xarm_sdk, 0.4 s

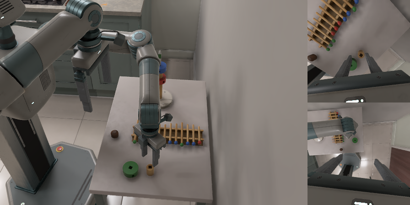R 499 -158 482, 0 0 -100, 0 -100 0, 128. L 634 -75 88, -1 1 -100, 86 -50 -1, 54. Base. Camera 861 -749 1082, -22 69 -69, 95 30 0
right.set_servo_cartesian([498.5, -158.4, 482.2, -180.0, 0.1, 0.0])
right.set_gripper_position(850)
left.set_servo_cartesian([633.7, -74.8, 87.9, -179.4, 0.0, 59.9])
left.set_gripper_position(360)
base.move(0.0, 0.0, 0.0)

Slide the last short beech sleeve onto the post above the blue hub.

right.set_servo_cartesian([498.4, -157.6, 482.2, -180.0, 0.1, 0.0])
left.set_servo_cartesian([637.1, -86.8, 66.9, -179.9, -0.2, 60.0])
base.move(0.1, 0.1, 0.0)
